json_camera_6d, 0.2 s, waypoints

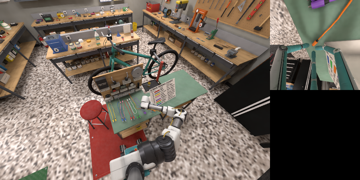R 257 260 1200, 49 53 69, 21 -84 49, 21, tips 0 -29 199, 6 3 200, -15 2 202. Base. Camera 1167, -1 -59 -80
{"arm": {"position": [0.257, 0.260, 1.200], "rotation": [-0.844, 0.101, 0.526, 0.207, -0.844, 0.494], "gripper": 0.021, "thumb": [0.000, -0.029, 0.199], "index": [0.006, 0.003, 0.200], "middle": [-0.015, 0.002, 0.202]}, "base": [0.000, 0.000, 0.000]}

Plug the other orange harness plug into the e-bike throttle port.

{"arm": {"position": [0.257, 0.262, 1.211], "rotation": [-0.824, 0.047, 0.564, 0.282, -0.830, 0.482], "gripper": 0.022, "thumb": [0.000, -0.029, 0.200], "index": [0.005, 0.003, 0.200], "middle": [-0.014, 0.002, 0.202]}, "base": [0.000, 0.000, 0.000]}
